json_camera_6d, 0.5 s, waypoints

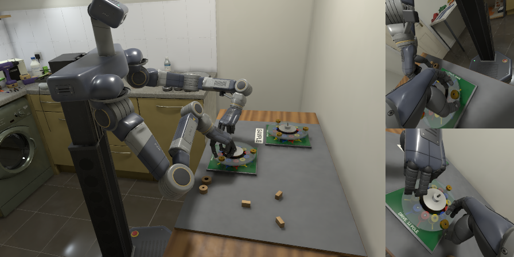R 124 107 1134, 6 89 45, 100 -6 -3, 36, tips 12 21 124, 24 72 125, 6 72 125, -9 40 60, -22 39 56. L 156 37 1261, 6 89 45, 68 -37 64, 42, tips 19 -18 124, 24 -75 125, 5 -75 125, -9 -39 61, -22 -39 55. Base. Camera 707, -6 -89 -45
{"right": {"position": [0.124, 0.107, 1.134], "rotation": [-0.003, -0.452, 0.892, 0.998, -0.059, -0.026], "gripper": 0.036, "thumb": [0.012, 0.021, 0.124], "index": [0.024, 0.072, 0.125], "middle": [0.006, 0.072, 0.125], "ring": [-0.009, 0.040, 0.060], "little": [-0.022, 0.039, 0.056]}, "left": {"position": [0.156, 0.037, 1.261], "rotation": [-0.734, -0.269, 0.623, 0.676, -0.369, 0.638], "gripper": 0.042, "thumb": [0.019, -0.018, 0.124], "index": [0.024, -0.075, 0.125], "middle": [0.005, -0.075, 0.125], "ring": [-0.009, -0.039, 0.061], "little": [-0.022, -0.039, 0.055]}, "base": [0.000, 0.000, 0.000]}

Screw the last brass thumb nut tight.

{"right": {"position": [0.165, 0.083, 1.136], "rotation": [-0.555, -0.348, 0.755, 0.830, -0.299, 0.472], "gripper": 0.037, "thumb": [0.014, 0.021, 0.124], "index": [0.025, 0.072, 0.125], "middle": [0.006, 0.072, 0.125], "ring": [-0.010, 0.040, 0.065], "little": [-0.022, 0.039, 0.059]}, "left": {"position": [0.161, -0.026, 1.291], "rotation": [-0.988, -0.013, 0.154, 0.143, -0.457, 0.878], "gripper": 0.044, "thumb": [0.015, -0.017, 0.124], "index": [0.023, -0.076, 0.125], "middle": [0.006, -0.076, 0.125], "ring": [-0.009, -0.039, 0.064], "little": [-0.021, -0.039, 0.059]}, "base": [0.000, 0.000, 0.000]}
